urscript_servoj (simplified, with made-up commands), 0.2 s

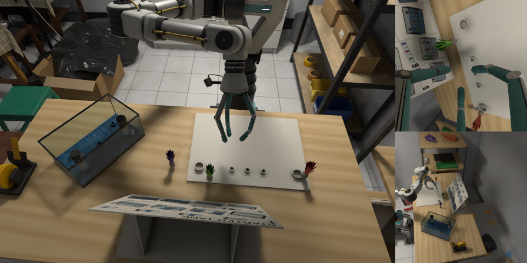R joints 112 38 -90 111 -106 81 116, 611 -52 154, 52 7 -85, -65 68 -34, 48, tips 0 -30 199, 26 15 200, -26 15 199. Torso joints 238. Base. Camera 1099 -83 795, -61 -10 -79, -14 99 -2
servoj([1.9597, 0.6719, -1.5735, 1.9333, -1.8474, 1.4118, 2.0161])
rq_move(186)
set_thumb([0.000, -0.030, 0.199])
set_index([0.026, 0.015, 0.200])
set_middle([-0.026, 0.015, 0.199])
set_torso([0.238])
set_base([0.000, 0.000, 0.0000])

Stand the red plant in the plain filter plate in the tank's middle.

servoj([1.9534, 0.4268, -1.5720, 1.7484, -1.8277, 1.4512, 2.1758])
rq_move(185)
set_middle([-0.025, 0.015, 0.199])
set_base([0.000, 0.000, 0.0002])
